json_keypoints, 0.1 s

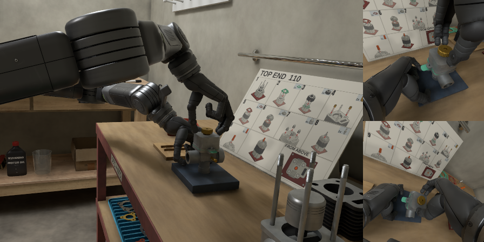R 602 38 135, 0 -1 -100, 100 -7 0, 44, tips 14 17 124, 24 76 125, 6 76 125, -10 41 61, -22 40 56. L 594 80 30, 11 -57 -81, -98 -18 -1, 39, tips 15 -10 115, 15 -84 116, 6 -44 74, -10 -40 66, -21 -39 59. Base. Camera 390 -718 329, 19 96 -22, 98 -18 6
{"right": {"points": [602.8, 38.5, 254.5, 570.6, 40.2, 134.6, 634.2, 35.5, 134.4], "thumb": [13.7, 17.1, 124.0], "index": [24.1, 76.0, 124.8], "middle": [6.4, 75.9, 125.0], "ring": [-9.9, 40.6, 61.4], "little": [-21.6, 40.3, 55.7]}, "left": {"points": [581.5, 148.6, 127.3, 565.2, 74.5, 29.7, 623.5, 85.0, 30.0], "thumb": [14.8, -9.7, 114.8], "index": [14.6, -84.4, 116.2], "middle": [6.1, -43.6, 74.0], "ring": [-9.9, -40.0, 66.0], "little": [-21.2, -39.5, 59.0]}, "base": [0.0, 0.0, 0.000]}

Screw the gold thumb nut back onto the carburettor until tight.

{"right": {"points": [603.2, 38.7, 254.3, 570.4, 40.3, 134.4, 635.0, 35.6, 134.2], "thumb": [13.9, 16.1, 123.9], "index": [24.1, 76.4, 124.8], "middle": [6.6, 75.7, 125.0], "ring": [-9.9, 40.6, 63.4], "little": [-21.2, 39.7, 57.4]}, "left": {"points": [581.4, 148.7, 117.6, 563.5, 75.4, 19.3, 624.4, 86.6, 19.3], "thumb": [8.0, -8.3, 115.6], "index": [13.2, -86.9, 116.6], "middle": [6.1, -43.6, 74.2], "ring": [-10.1, -40.0, 66.4], "little": [-21.6, -39.5, 58.4]}, "base": [0.1, 0.0, 0.000]}
